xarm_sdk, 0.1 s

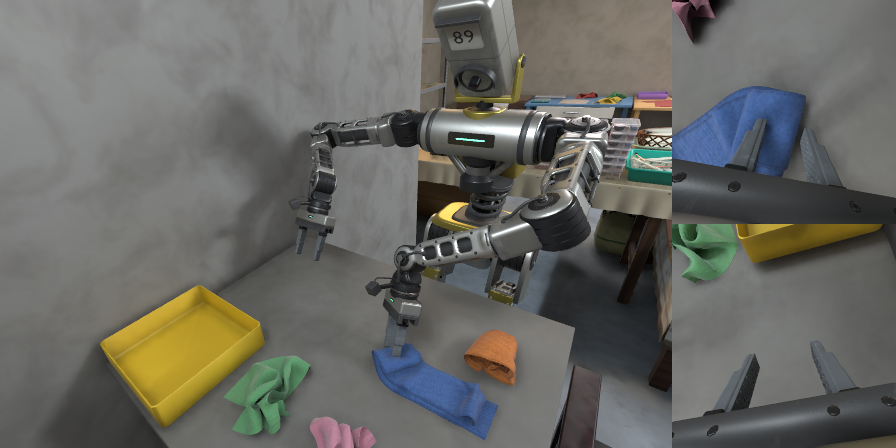R 436 -311 135, 50 4 -86, 7 -100 0, 60. L 486 16 27, 47 7 -88, -55 -76 -35, 40. Base. Camera 943 330 637, -63 -63 -45, -68 73 -8
right.set_servo_cartesian([435.7, -311.4, 135.5, -180.0, -30.1, 4.1])
right.set_gripper_position(461)
left.set_servo_cartesian([485.9, 16.5, 27.5, -158.6, -18.7, -42.8])
left.set_gripper_position(311)
base.move(0.0, 0.0, 0.0)

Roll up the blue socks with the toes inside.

right.set_servo_cartesian([435.6, -311.3, 135.5, -180.0, -30.1, 4.1])
left.set_servo_cartesian([487.3, 16.5, 25.5, -158.7, -18.8, -42.7])
